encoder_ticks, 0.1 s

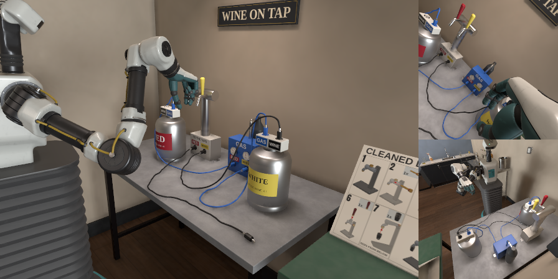R joints 55 49 121 70 -108 14, 486 -328 1151, 16 5 -99, 91 38 16, 30, tips 15 24 124, 24 70 125, 6 69 125, -10 40 66, -21 39 59. Torso joints 281. Base. Camera -12 -1218 1363, 53 78 -32, 83 -56 1
2675,2600,3421,2843,822,2205,30,15,24,124,24,70,125,6,69,125,-10,40,66,-21,39,59,281,0,0,2048

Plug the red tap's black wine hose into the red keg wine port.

2676,2596,3421,2839,818,2204,31,15,23,124,24,70,125,6,69,125,-10,40,66,-22,39,59,281,-5,-13,2026
